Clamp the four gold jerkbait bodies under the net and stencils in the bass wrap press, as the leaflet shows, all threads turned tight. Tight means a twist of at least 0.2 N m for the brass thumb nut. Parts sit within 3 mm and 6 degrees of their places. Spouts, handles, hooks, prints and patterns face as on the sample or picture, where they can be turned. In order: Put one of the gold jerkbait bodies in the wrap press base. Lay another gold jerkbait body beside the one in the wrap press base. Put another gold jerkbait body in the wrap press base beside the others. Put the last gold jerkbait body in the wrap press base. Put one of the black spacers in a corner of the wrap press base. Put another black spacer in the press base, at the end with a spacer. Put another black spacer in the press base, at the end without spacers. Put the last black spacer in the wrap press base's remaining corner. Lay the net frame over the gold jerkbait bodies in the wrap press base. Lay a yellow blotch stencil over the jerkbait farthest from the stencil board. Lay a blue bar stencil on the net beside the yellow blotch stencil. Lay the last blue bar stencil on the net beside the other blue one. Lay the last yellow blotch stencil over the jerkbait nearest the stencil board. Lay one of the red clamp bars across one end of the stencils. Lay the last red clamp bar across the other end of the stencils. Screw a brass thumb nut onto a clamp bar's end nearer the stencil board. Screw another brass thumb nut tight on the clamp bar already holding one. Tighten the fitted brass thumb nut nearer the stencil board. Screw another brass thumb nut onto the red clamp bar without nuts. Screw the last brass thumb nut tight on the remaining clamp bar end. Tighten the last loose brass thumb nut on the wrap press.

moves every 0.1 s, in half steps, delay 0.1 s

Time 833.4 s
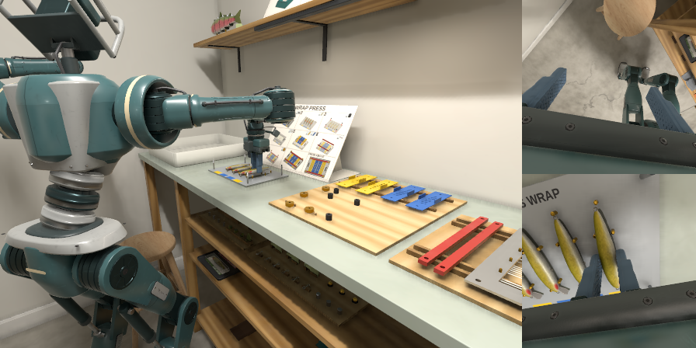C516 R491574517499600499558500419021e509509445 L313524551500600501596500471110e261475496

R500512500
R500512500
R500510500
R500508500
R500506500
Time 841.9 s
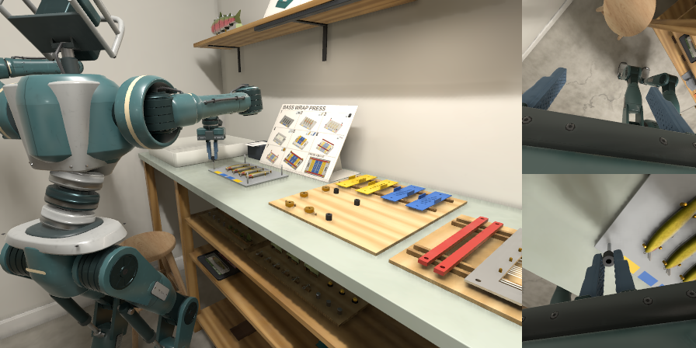C516 R444567547499600500600501495014e487506486 L313524551500600501596500471110e261476496

R500512500
R500512500
R500512500
R500512500
R500512500
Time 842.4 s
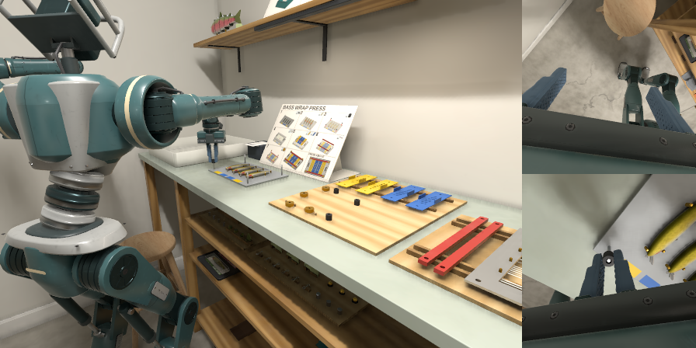C516 R444570547499600500600501495014e487508486 L313524551500600501596500471110e261476496

R500512500
R500512500
R500512500
R500510500
R500510500
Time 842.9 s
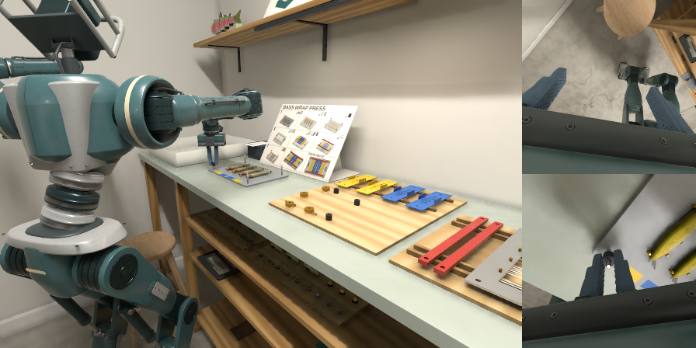C516 R444574547499600500600501495014e487509486 L313524551500600501596500471110e261475496

R500512500
R500512500
R500512500
R500510500
R500506500
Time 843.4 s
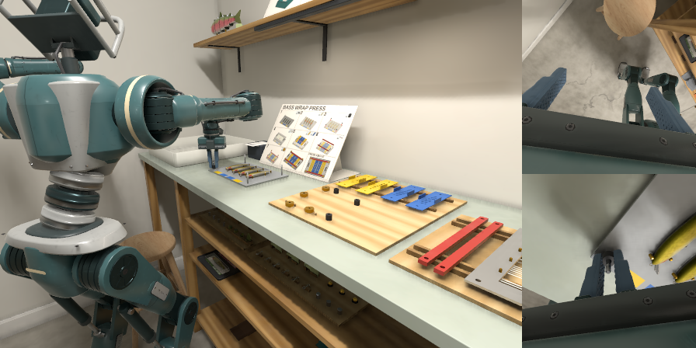C516 R444577547499600500600501495014e487511486 L313524551500600501596500470110e261475496

R500502500
hold
hold
R500502500500500500510
hold
hold
